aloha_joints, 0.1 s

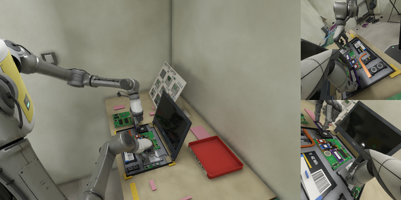R joints 9 33 -52 110 -6 -61 55, 518 -148 878, 9 2 -100, 98 18 9, 5, tips 16 36 134, 17 66 136, 7 47 80, -11 43 71. L joints 41 31 -50 87 83 -70 -56, 576 77 915, -4 0 -100, 21 98 -1, 31, tips 13 -19 134, 17 -82 136, 7 -49 67, -11 -47 60. Torso joints 908. Base. Camera 249 -740 1602, 40 76 -52, 86 -50 -6
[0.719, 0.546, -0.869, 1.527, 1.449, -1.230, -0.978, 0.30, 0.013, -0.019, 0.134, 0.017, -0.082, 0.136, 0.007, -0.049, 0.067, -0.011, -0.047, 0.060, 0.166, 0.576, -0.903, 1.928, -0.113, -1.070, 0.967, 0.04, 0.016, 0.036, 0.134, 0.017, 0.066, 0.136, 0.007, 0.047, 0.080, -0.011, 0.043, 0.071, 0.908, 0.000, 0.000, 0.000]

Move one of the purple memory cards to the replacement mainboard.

[0.696, 0.634, -0.840, 1.529, 1.524, -1.274, -1.055, 0.15, 0.014, -0.035, 0.131, 0.018, -0.066, 0.133, 0.007, -0.049, 0.067, -0.011, -0.047, 0.060, 0.157, 0.569, -0.905, 1.903, -0.131, -1.047, 0.973, 0.11, 0.015, 0.029, 0.135, 0.017, 0.066, 0.136, 0.007, 0.047, 0.081, -0.011, 0.043, 0.072, 0.908, 0.000, 0.000, 0.000]
